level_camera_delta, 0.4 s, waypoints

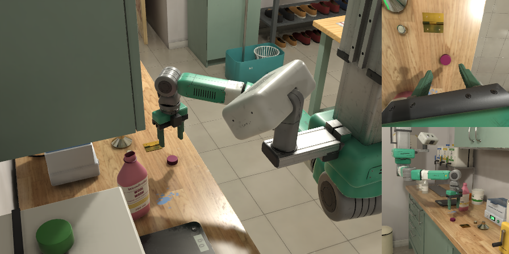R -74 912 1228, 0 100 0, 82 0 58, 64. Base. Camera 1012, 0 57 82, 100 1 0

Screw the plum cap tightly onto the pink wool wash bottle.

R502583500500500500500 B500500500
